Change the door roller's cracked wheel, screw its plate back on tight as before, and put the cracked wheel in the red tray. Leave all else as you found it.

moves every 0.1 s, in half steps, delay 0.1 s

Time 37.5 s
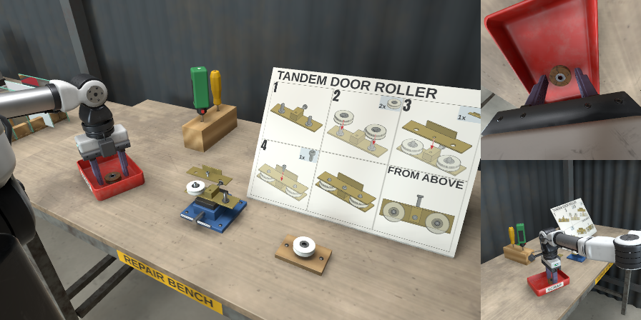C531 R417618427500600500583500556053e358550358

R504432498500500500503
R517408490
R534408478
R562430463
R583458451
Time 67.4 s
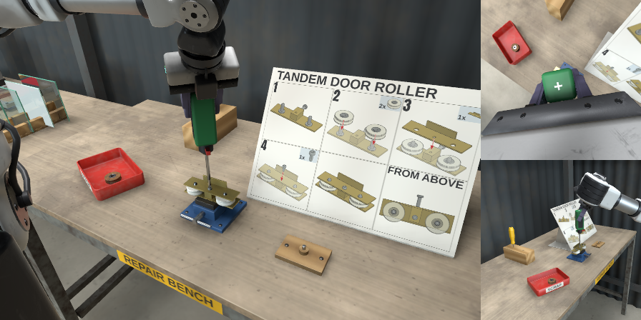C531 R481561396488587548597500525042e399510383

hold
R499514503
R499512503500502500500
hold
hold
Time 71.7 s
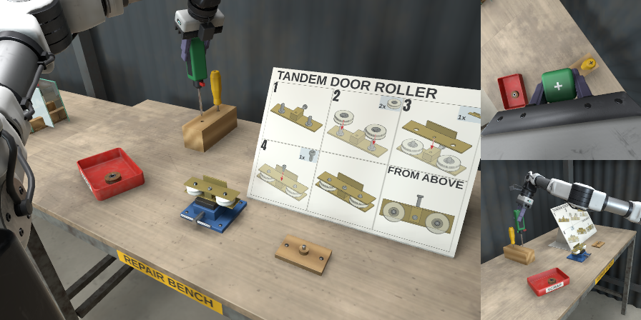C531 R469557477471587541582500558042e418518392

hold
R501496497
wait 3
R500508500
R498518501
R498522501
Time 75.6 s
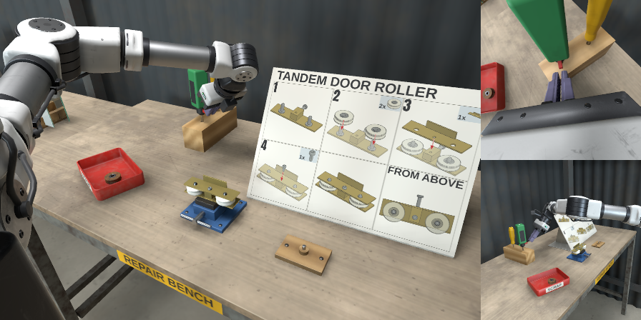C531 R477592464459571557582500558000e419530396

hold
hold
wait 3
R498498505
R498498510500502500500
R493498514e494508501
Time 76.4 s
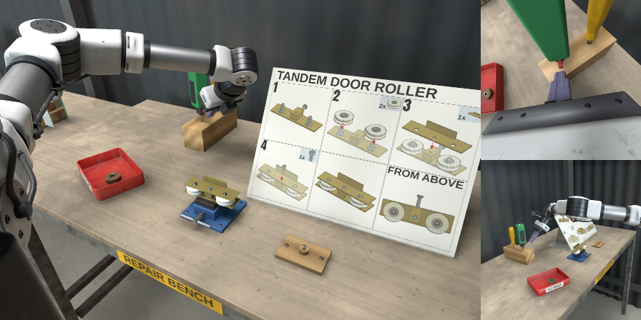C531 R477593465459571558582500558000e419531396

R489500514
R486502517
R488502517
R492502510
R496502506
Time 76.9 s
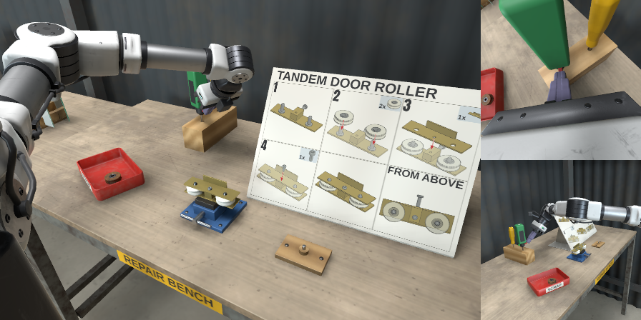C531 R475592468460571558582500557000e418532396

hold
hold
hold
hold
R509488481500502500500
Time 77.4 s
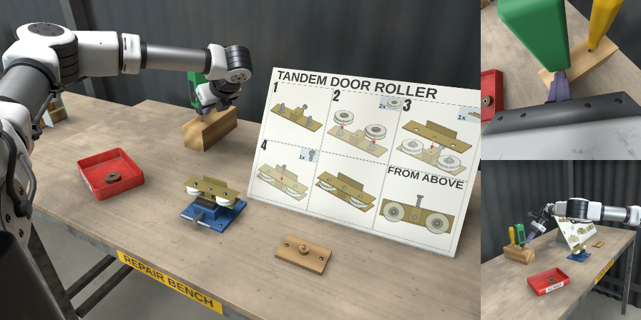C531 R474593469460571558582500557000e418532396

R519474460497504499540
R520458447495514498540
R513450443491526495540
R508444441489532494540
R506442440487532495540
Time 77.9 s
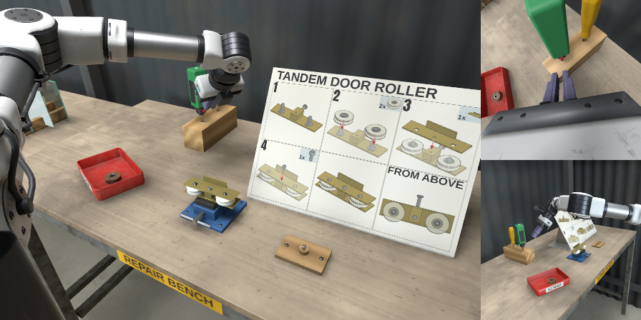C531 R478583458469574560589500545016e413526394

R505450449489526496540
R502464462492520497540
R502482479495512498540
R501494493497504499540
R502500499500500500529
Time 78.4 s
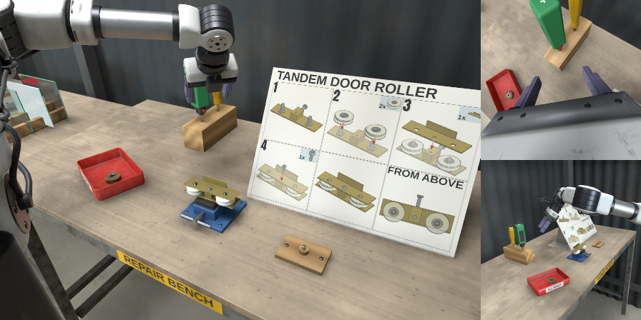C531 R479574448482579559596500528088e402519388

hold
hold
hold
hold
hold
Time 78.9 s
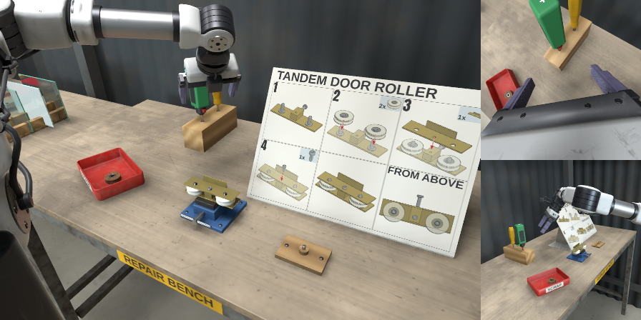C531 R479574448482579559596500529110e402519388

hold
hold
hold
hold
hold
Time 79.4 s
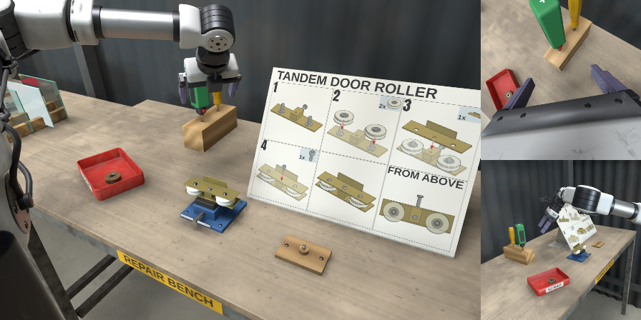C531 R479574448482579559596500529110e402519388

done
